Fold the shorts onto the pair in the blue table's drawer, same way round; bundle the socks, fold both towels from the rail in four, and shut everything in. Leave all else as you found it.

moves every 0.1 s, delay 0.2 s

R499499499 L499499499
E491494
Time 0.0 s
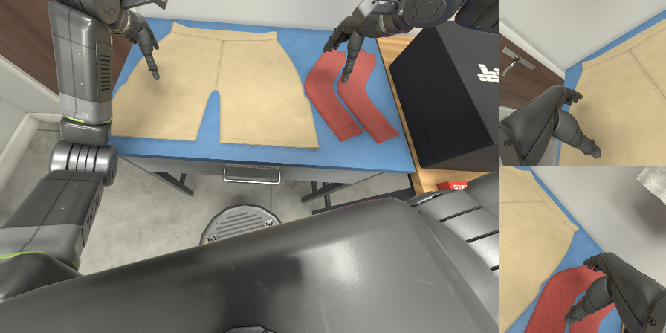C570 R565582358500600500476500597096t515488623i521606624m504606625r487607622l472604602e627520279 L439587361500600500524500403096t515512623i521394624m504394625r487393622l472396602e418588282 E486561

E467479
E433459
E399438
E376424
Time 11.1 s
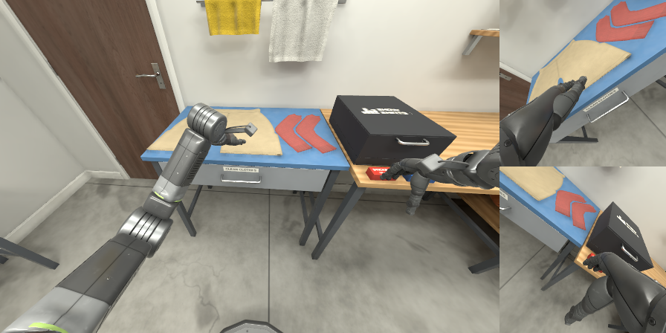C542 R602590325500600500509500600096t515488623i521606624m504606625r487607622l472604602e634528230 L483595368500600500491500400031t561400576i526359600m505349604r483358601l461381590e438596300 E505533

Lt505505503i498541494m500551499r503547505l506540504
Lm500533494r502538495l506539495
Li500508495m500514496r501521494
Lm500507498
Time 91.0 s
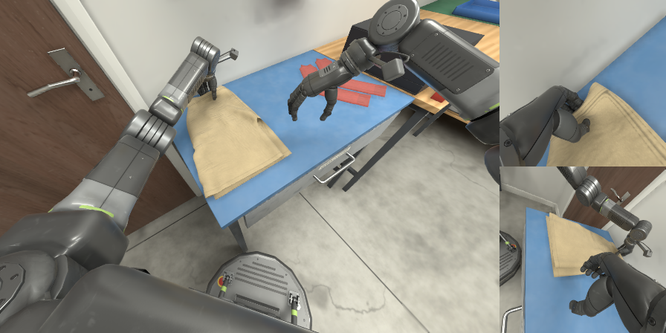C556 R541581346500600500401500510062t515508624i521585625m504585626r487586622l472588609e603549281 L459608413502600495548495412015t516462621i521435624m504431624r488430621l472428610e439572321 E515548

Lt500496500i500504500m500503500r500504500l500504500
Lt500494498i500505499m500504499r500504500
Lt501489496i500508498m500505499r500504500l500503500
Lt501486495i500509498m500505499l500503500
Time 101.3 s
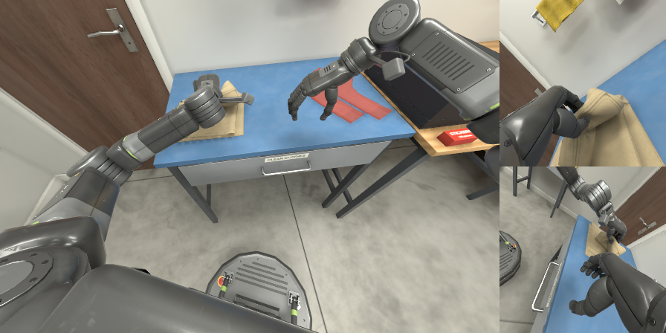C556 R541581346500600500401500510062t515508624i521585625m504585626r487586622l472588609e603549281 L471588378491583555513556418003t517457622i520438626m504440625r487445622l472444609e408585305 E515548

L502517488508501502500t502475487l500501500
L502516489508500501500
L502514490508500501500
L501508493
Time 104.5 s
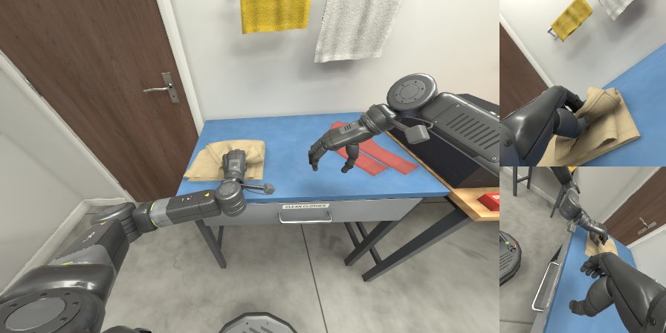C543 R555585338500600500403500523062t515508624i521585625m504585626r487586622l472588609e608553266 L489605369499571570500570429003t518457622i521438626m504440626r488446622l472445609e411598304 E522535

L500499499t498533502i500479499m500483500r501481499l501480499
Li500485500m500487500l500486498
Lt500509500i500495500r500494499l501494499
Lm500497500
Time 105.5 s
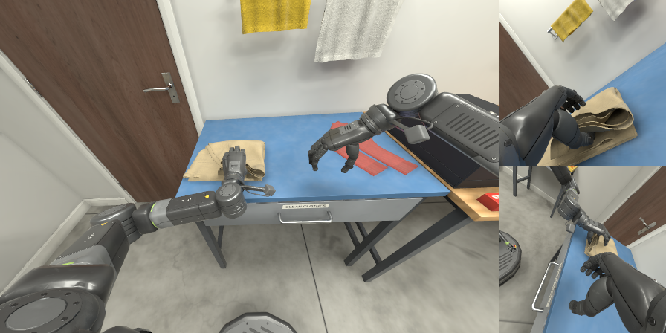C543 R555585338500600500403500523062t515508624i521585625m504585626r487586622l472588609e608553266 L489606368499571570500570429056t515488624i521417626m504417625r488417622l473415609e411598304 E522535

L500497494t499506500
L500495490t499507500
L500495485499500500500
L500497482498500500500e500499500
L501498480498500500500t500502500e500500501
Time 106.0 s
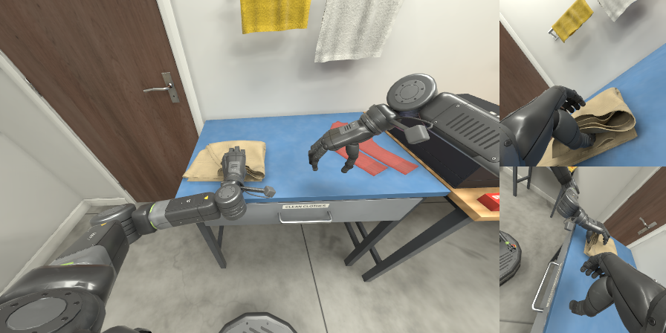C543 R555585338500600500403500523062t515508624i521585625m504585626r487586622l472588609e608553266 L489605365499571570500570429059t514491624i521417626m504417625r488417622l473415609e411599304 E522535

L501497481497500500500
L501498481497500500500t501501500
L500497481497500500500t501497500
L500498480497500500500t501496500
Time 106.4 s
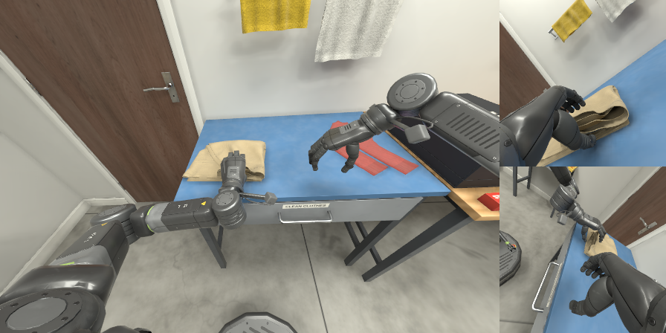C543 R555585338500600500403500523062t515508624i521585625m504585626r487586622l472588609e608553266 L489604357500574567500567426062t514493624i521417626m504417625r488417622l473415609e411599304 E522535

L500496480497500500500t500499500i500497500m500497500r500497500l500497500
L497488482493503500500
L493478485490506501500m500498500
L492472486489507501500e489478508
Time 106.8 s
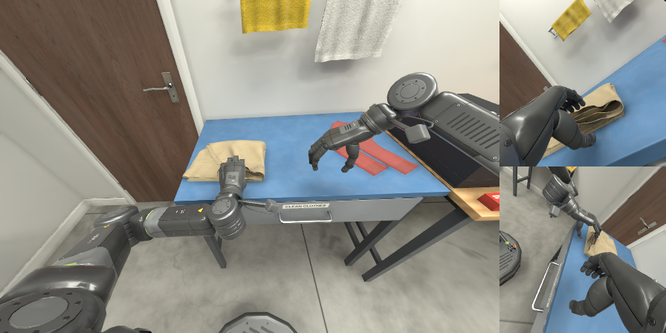C543 R555585338500600500403500523062t515508624i521585625m504585626r487586622l472588609e608553266 L489603349500577563500563423061t515491624i521416626m504416625r488415622l473412609e412600303 E522535

L493474487489507501500
L497484493493505501500
L499494497
hold
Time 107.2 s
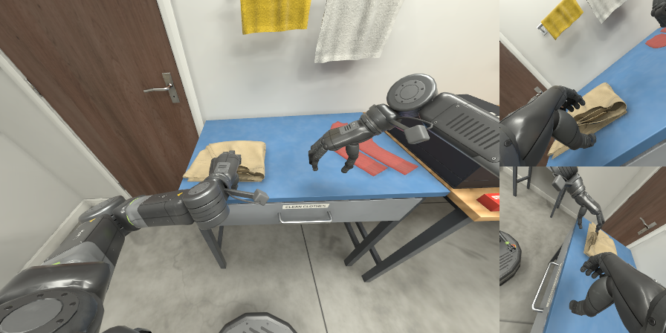C543 R555585338500600500403500523062t515508624i521585625m504585626r487586622l472588609e608553266 L486594344505586551491551414062t515492624i521414626m504414625r488414622l473412609e408593306 E522535

hold
hold
B498500504
B492499515
B483498531
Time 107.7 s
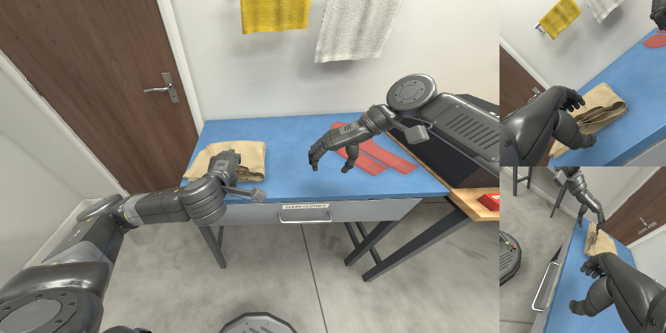C543 R555585338500600500403500523062t515508624i521585625m504585626r487586622l472588609e608553266 L486593344505587550490550414062t515492624i521414626m504414625r488414622l473412609e408592306 E522535

B475497546
B469496558
B465495566
B463495569
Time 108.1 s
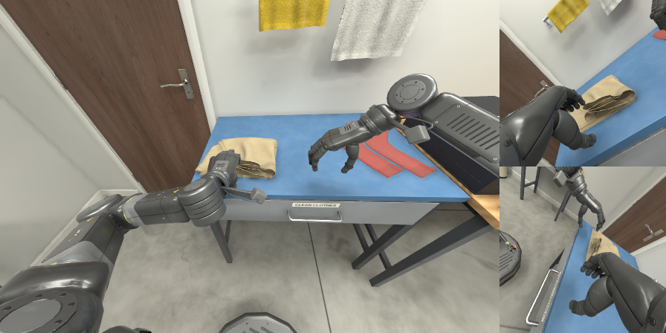C543 R555585337500600500403500522062t515508624i521585625m504585626r487586622l472588609e608553265 L486593343505587550490550414062t515492624i521414626m504414625r488414622l473412609e407592305 E522535

B464495569
B467495563
B472496553
B478497541
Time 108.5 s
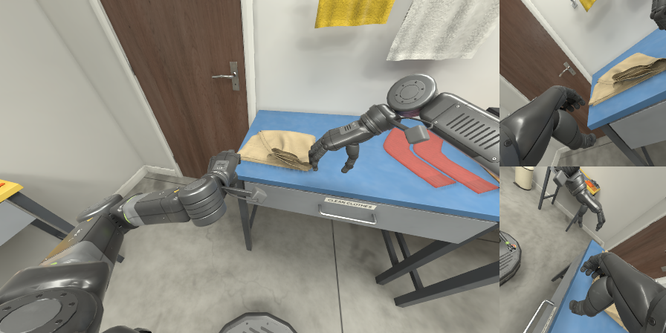C543 R555585338500600500403500523062t515508624i521585625m504585626r487586622l472588609e608553266 L486593344505587550490550414062t515492624i521414626m504414625r488414622l473412609e408592306 E522535

B486498526
B495499510
hold
hold
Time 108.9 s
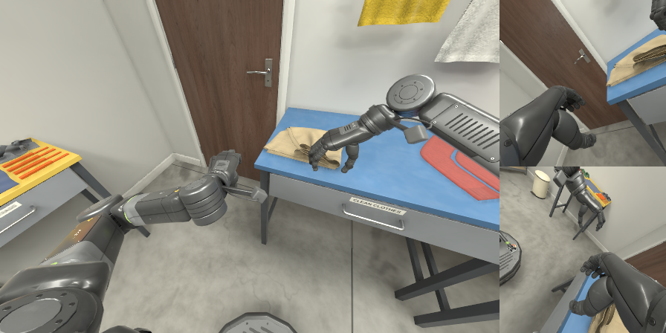C543 R555585338500600500403500523062t515508624i521585625m504585626r487586622l472588609e608553267 L487593344505586550490550414062t515492624i521414626m504414625r488414622l473412609e408592307 E522535

hold
hold
hold
hold
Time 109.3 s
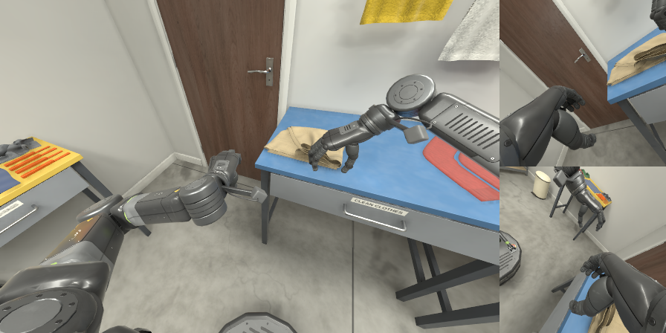C543 R555586338500600500403500523062t515508624i521585625m504585626r487586622l472588609e607553266 L486594344505587550490550414062t515492624i521414626m504414625r488414622l473412609e408592306 E522535

hold
hold
hold
hold
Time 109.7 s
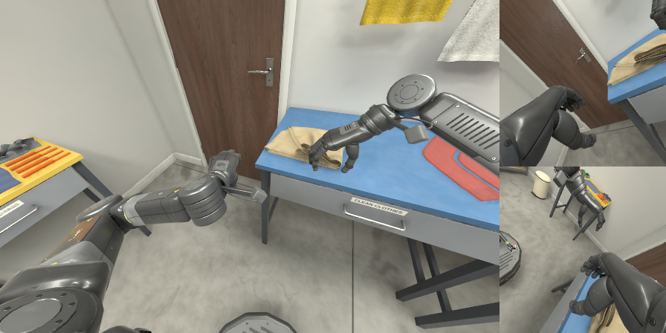C543 R555585338500600500403500523062t515508624i521585625m504585626r487586622l472588609e608553266 L486593344505587550490550414062t515492624i521414626m504414625r488414622l473412609e408592306 E522535

Rt506503501i500505500m500501500
Rt532519499i501520497m500514501r500506500l500501500
Rt552544486i503538488m500538497r499520499l497509497
Rt547565467i505544478m500550489r497542489l493518491
Rt515572455i504533479m500549477r496543483l491525484
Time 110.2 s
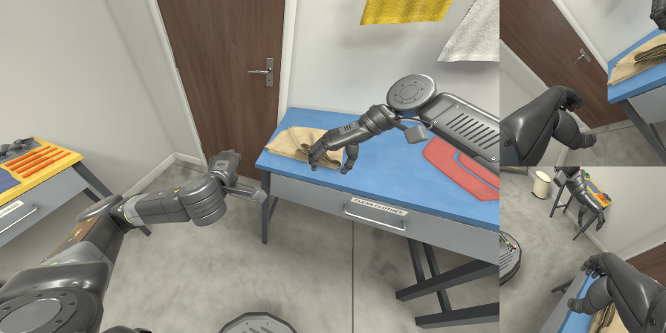C543 R555585338500600500403500523063t526513625i521593625m504589626r487587622l472589609e608553266 L486593344505587550490550414062t515492624i521414626m504414625r488414622l473412609e408592306 E522535

Rt488555462i503519484m500529480r497530484l492522483
Rt484528480m501510491r498514489
Rt491509494i500499500m501500500r499508492l498507493
Rt499501500i499481511m500487509r500500499
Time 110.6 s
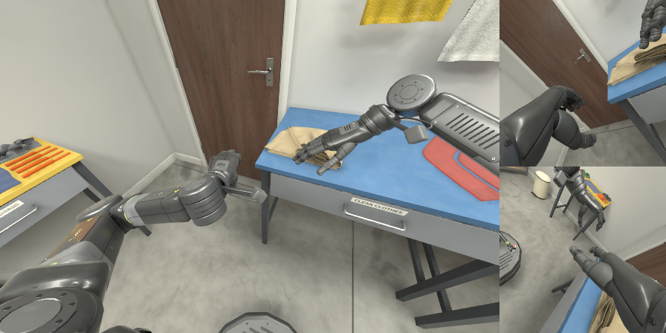C543 R555585338500600500403500523041t573585586i526637603m504645611r484632609l464611597e608553266 L486593344505587550490550414062t515492624i521414626m504414625r488414622l473412609e408592306 E522535

Rt502497503i497459512m500464515r501479511l501491506
Rt504495504i497453503m500446507r503456512l504470512
Ri498463494m500452495r503450504l506457505
Rt503497502i499480494r502464495l505464497
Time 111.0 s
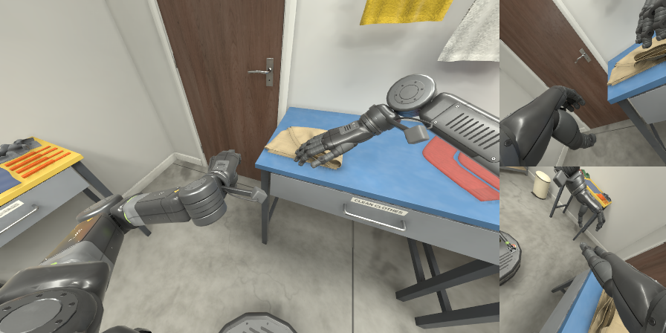C543 R555585338500600500403500523010t560601576i525619611m504633616r483634606l461618590e608553266 L486593344505587550490550414062t515492624i521414626m504414625r488414622l473412609e408592306 E522535

Rr501482494l503481494
Rm500497499
Rr500496497l501496497
R505501494502504502500r500498498
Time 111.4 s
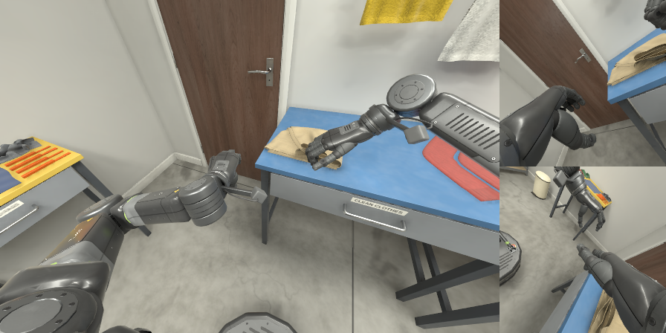C543 R555585338500600500403500523000t564596580i523581605m504586611r487582608l467573594e608553266 L486593344505587550490550414062t515492624i521414626m504414625r488414622l473412609e408592306 E522535

R512504487504511505500
R518507481506516507500
R519507479506517508500
R518507479506516508500
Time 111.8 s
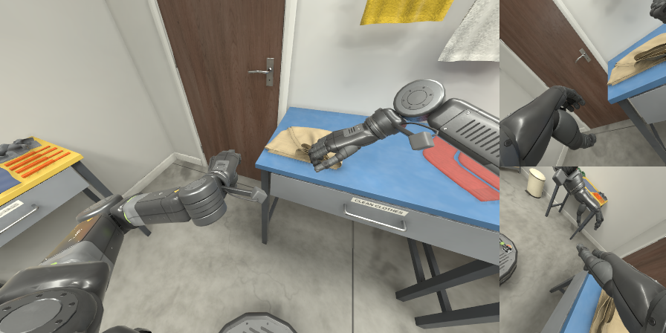C543 R557586336497600503404497529000t564596580i523580605m504584611r487578606l469569591e613555261 L486593344505587550490550414062t515492624i521414626m504414625r488414622l473412609e408592306 E522535

R517507481506516508500
R517508480506517508500
R517508480506516508500e519506455
R518508480506516508500
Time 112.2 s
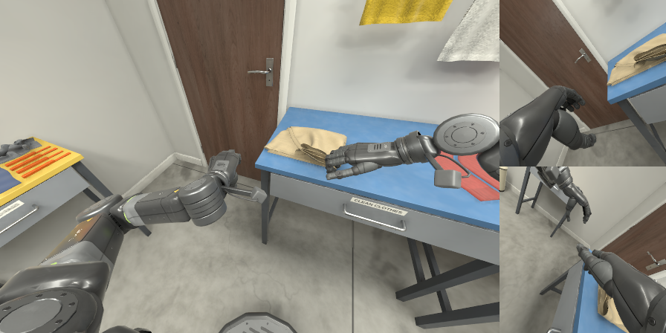C543 R564590328488598514416482551000t564596580i523580605m504584611r487578605l468569591e625561243 L486593344505587550490550414062t515492624i521414626m504414625r488414622l473412609e408592306 E522535

R517508481506517507500
R517509481506517507500
R516508481506516508500
R516508481506516508500
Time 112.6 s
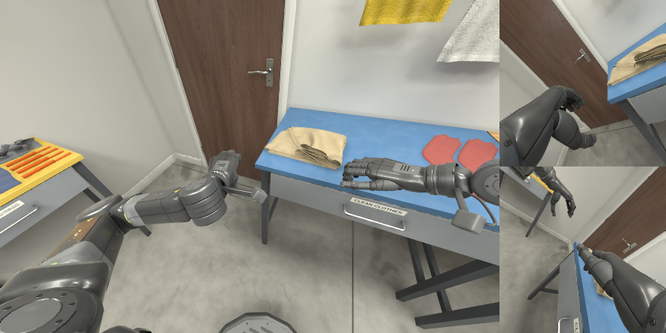C543 R572594321482595527434468568000t564596580i523580605m504584611r487578605l468569591e632564224 L486594344505587550490550414062t515492624i521414626m504414625r488414622l473412609e408592306 E522535

R516508480506517507500
R514511486507515506500
R511516496509511504500
R508520502511509502500
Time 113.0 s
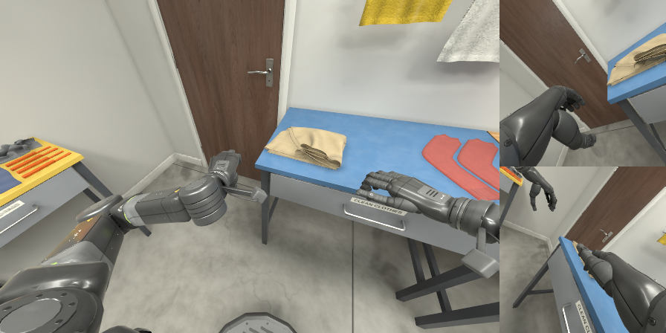C543 R579597313480589540456455578000t564596580i523580605m504584611r487578605l468569591e635564206 L486594344505587550490550414062t515492624i521414626m504414625r488414622l473412609e408592307 E522535

R506519503511508501500
R505517502511507501500
R506516502511507501500
R507519502511508501500
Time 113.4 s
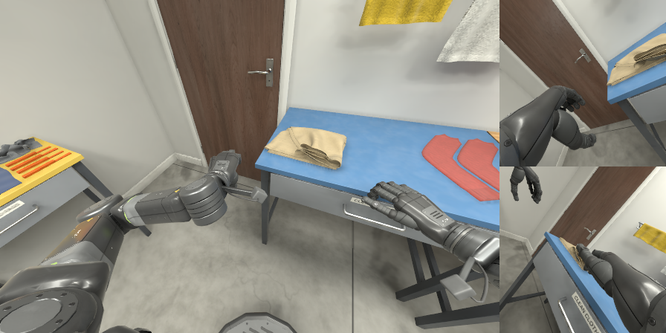C543 R582604313482582554469444576000t565596580i523580605m504584611r487578605l468569591e633571199 L486594344505587550490550414062t515492624i521414626m504414625r488414622l473412609e408592307 E522535

R507520503511509502500
R508522503512509502500
R510525504514511502500
R510526504514512501500
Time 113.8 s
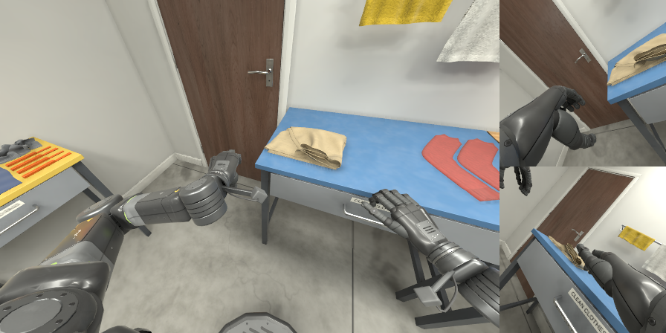C543 R585612315487571569480430568000t565596580i523580605m504584611r487578605l468569591e625592193 L486593344505587550490550414062t515492624i521414626m504414625r488414622l473412609e408592307 E522535

R511528503514512501500
R510526504515512502500
R509527504515512502500
R509528505515512502500
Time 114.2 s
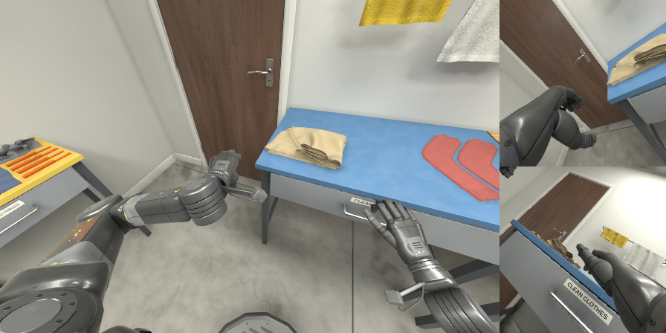C543 R591622317498555584492417554000t565596580i523580605m504584611r487578605l468569591e601619187 L486593344505587550490550414062t515492624i521414626m504414625r488414622l473412609e408592307 E522535

R509527505515511502500
R506520504511509502500
R502509503
R501501501502501501500
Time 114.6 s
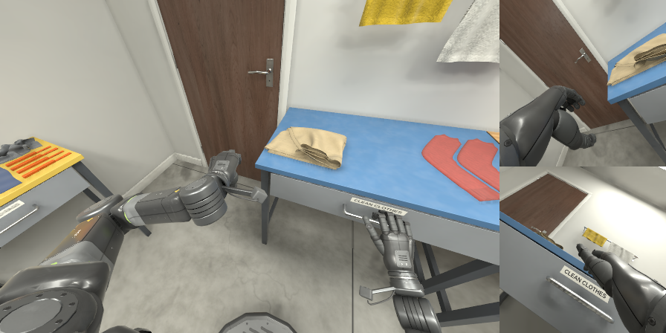C543 R596634320511535593502406535000t565596580i523580605m504584611r487578605l468569591e570634193 L486593344505587550490550414062t515492624i521414626m504414625r488414622l473412609e408592307 E522535

hold
R500499499500500500500
R500499500 E491502
E468506
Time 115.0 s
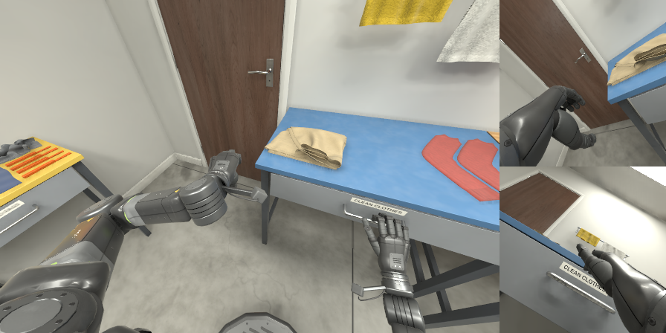C543 R596636320514531594505405530000t565596580i523580605m504584611r487578605l468569591e564636196 L486593344505587550490550414062t515492624i521414626m504414625r488414622l473412609e408592307 E522535

E437512
E412516
E406517
E421514
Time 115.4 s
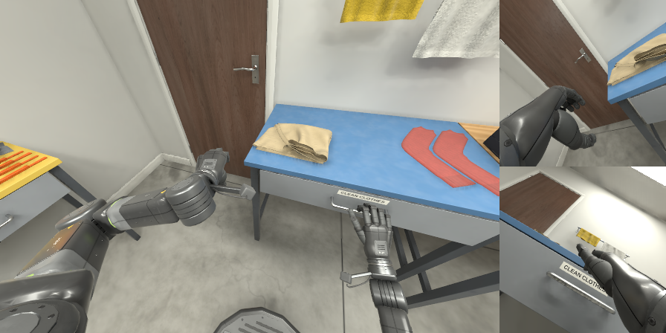C544 R586635330504531595501405531000t565596580i523580605m504584611r487578605l468569591e568635203 L474593342500587550500550413062t515492624i521414626m504414625r488414622l473412609e400592296 E516536

E451508
hold
hold
hold
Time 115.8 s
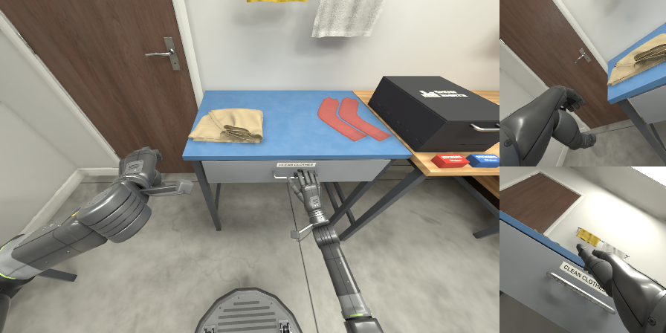C548 R546634353471531591491405529000t565596580i523580605m504584611r487578605l468569591e573634228 L437592326483587547529550419062t515492624i521414626m504414625r488414622l473412609e384590258 E496540

hold
hold
hold
R500501508
R499503517
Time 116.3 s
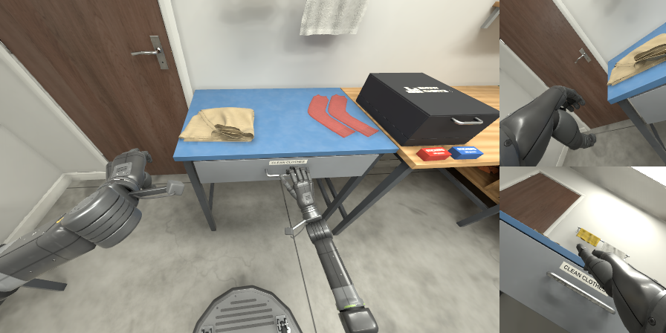C548 R543634355469531590490405529000t565596580i523580605m504584611r487578605l468569591e573634230 L435591324481587546532550419062t515492624i521414626m504414625r488414622l473412609e383590254 E494540

R498504522
R499504521
R500503514
R500504508
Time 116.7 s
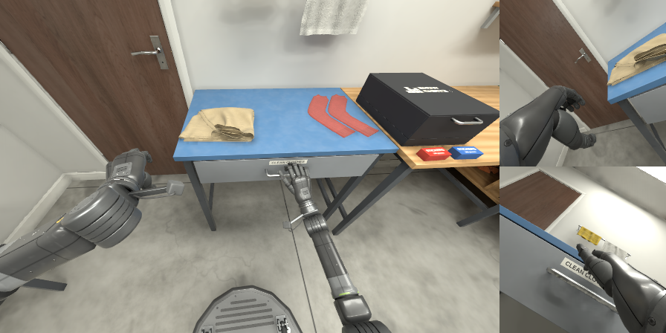C548 R542636362469531590490405529000t565596580i523580605m504584611r487578605l468569591e572634236 L435591324481587546532550419062t515492624i521414626m504414625r488414622l473412609e383590254 E494540

R500504504
R500504504
R500505502
R500508501
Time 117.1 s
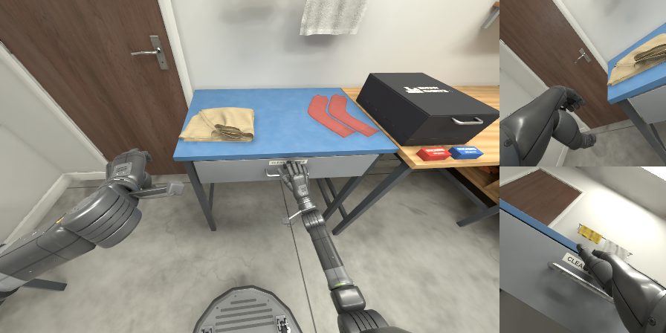C548 R542637365469531590490405529000t565596580i523580605m504584611r487578605l468569591e571634241 L435591324481587546532550419062t515492624i521414626m504414625r488414622l473412609e383590254 E494540

R500509500
R501509499
R501509499
R501509499
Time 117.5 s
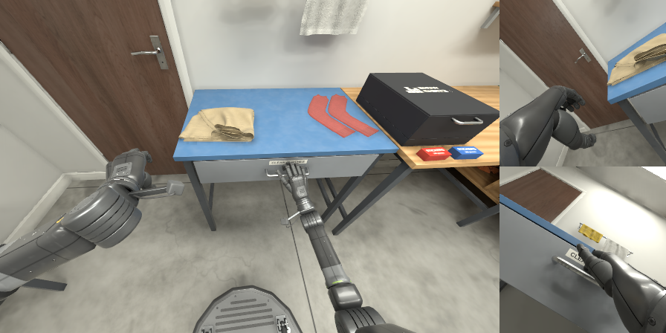C548 R542641366469531590490405529000t565596580i523580605m504584611r487578605l468569591e569634242 L435592324481587546532550419062t515492624i521414626m504414625r488414622l473412609e383590254 E494540

R500505500
hold
hold
hold
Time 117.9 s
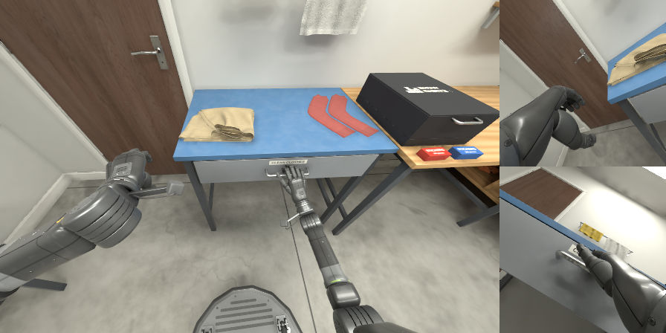C548 R542644366469531590490405529000t565596580i523580605m504584611r487578605l468569591e569634243 L435592324481587546532550419062t515492624i521414626m504414625r488414622l473412609e383590254 E494540

R501504499
R501507498
R500509499
R500508499
hold
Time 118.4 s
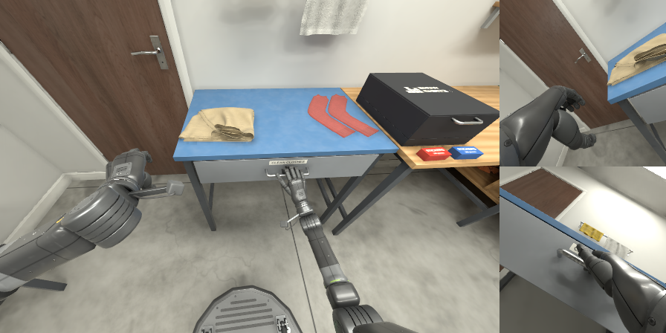C548 R542646366469531590490405529000t565596580i523580605m504584611r487578605l468569591e568634243 L435592324481587546532550419062t515492624i521414626m504414625r488414622l473412609e383590254 E494540

hold
Rl500498500
hold
R501502498l500497500
R501502493
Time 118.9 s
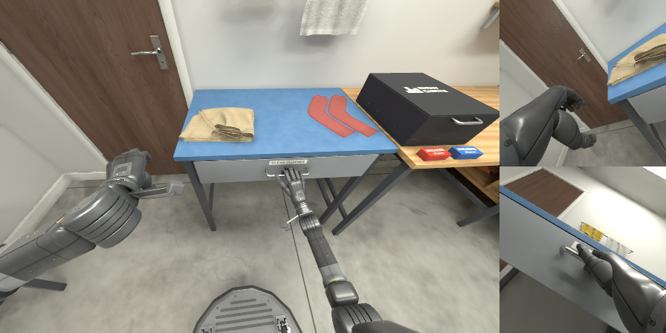C548 R542648366469531590489405529000t565596580i523580605m504584611r487578605l468570591e568634244 L435592324481587546532550419062t515492624i521414626m504414625r488414622l473412609e383590254 E494540

R501502487
R502502482
R503503478l501496499
R503503478
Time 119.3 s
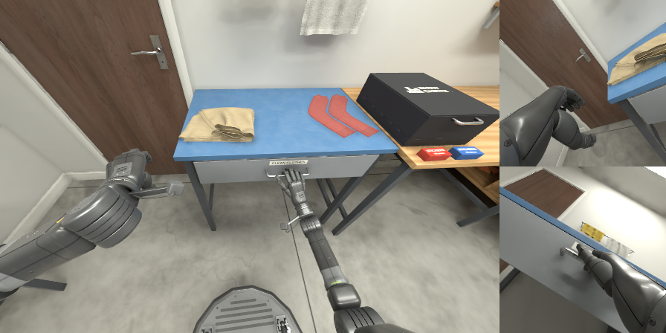C548 R542648363468532589489405530000t565596580i523580605m504584611r487578605l467570592e569634242 L435592324481587546532550419062t515492624i521414626m504414625r488414622l473412609e383590254 E494540

R502502478l502495499e492503479
R503502472i501500499e492502473
R503503465l501495498
R504503461l501495498
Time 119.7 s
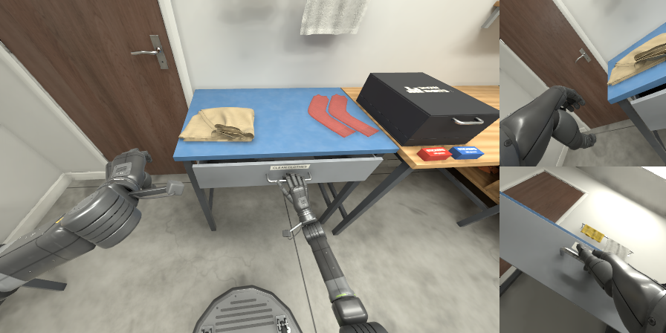C548 R543647356468532589488405530000t565596580i523580605m504584611r487578605l468570592e570634235 L435591324481587546532550419062t515492624i521414626m504414625r488414622l473412609e383590254 E494540

R503503461
R503503461
R503503461
R504503462
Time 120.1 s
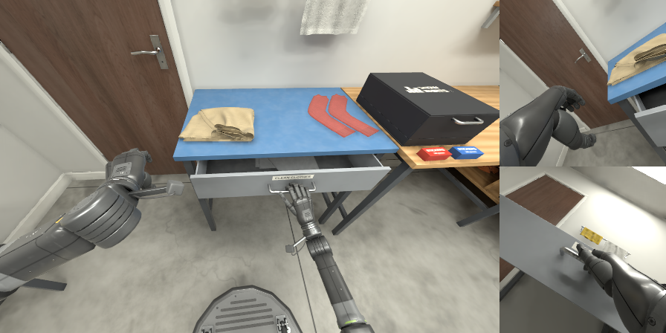C548 R544648343468533589488405530000t565596580i524581605m504584611r487578605l468569591e571633222 L435591324481587546532550419062t515492624i521414626m504414625r488414622l473412609e383590254 E494540

R504503462
R503503462i499500500e498490468
R503503461e505488469
R504502462e509487471
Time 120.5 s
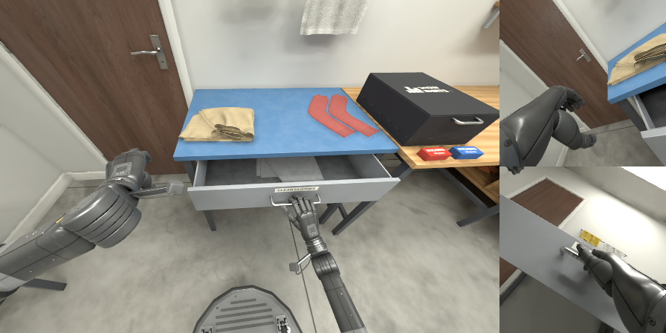C548 R545648329468533589488405530000t565596580i524581605m504584611r487578605l468569591e572631210 L435591324481587546532550419062t515492624i521414626m504414625r488414622l473412609e383590254 E494540

R504503462i500499500e510486472
R503503462l502495499e511484474
R503503461e507484474
R504503461
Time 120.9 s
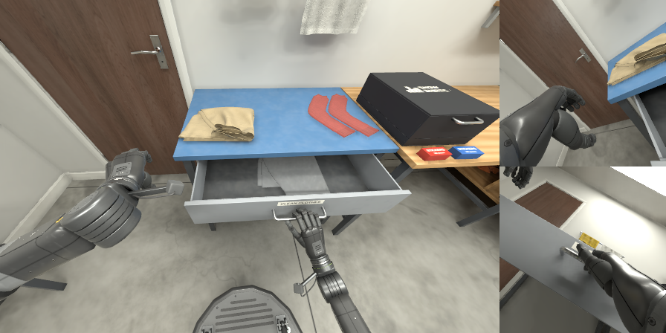C548 R546647315468533589488405530000t565596580i523581605m504584611r487578605l468569591e578625198 L435591324481587546532550419062t515492624i521414626m504414625r488414622l473412609e383590254 E494540

R503503461e500484475
R503503462e504483477
R503503464l500495499
R502503475
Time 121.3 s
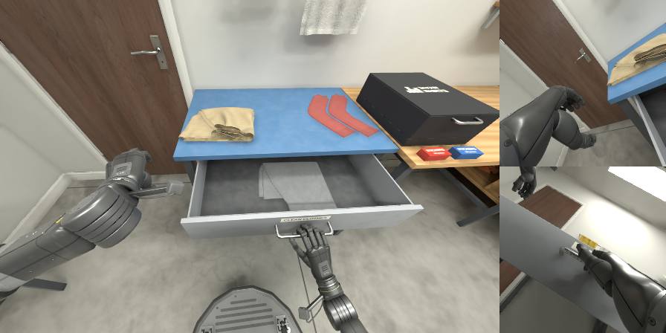C548 R547648301468532589488405530000t565596580i523580605m504584611r487578605l469569591e583618189 L435591324481587546532550419062t515492624i521414626m504414625r488414622l473412609e383590254 E494540

hold
Rl501496499
hold
R501503495i501501500
